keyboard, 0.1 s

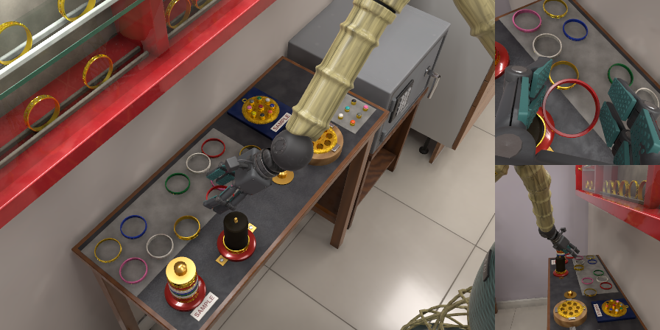R -67 1046 701, -70 72 4, 5 -1 100, 66. Base. Camera 1193, 0 80 60, 100 0 0

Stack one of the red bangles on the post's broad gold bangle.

> d10 r4 s14 e1 x3
